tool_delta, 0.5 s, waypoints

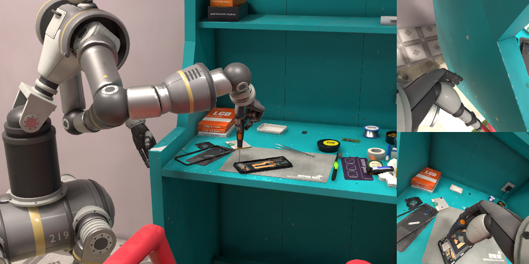R 104 537 1542, -19 97 17, 65 -1 76, 14, tips 12 25 104, 21 52 106, 4 50 105, -9 37 47, -18 35 43. L -156 680 1697, 25 41 -88, -31 -83 -47, 81, tips 13 10 103, 18 -89 104, 3 -89 105, -11 -90 102, -24 -88 86. Camera 1407, -1 34 94, 100 3 0

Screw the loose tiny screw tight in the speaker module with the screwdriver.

R499495503482500571487t504510498i497490496m501498499r500500500l500500500 L501501500499500500500
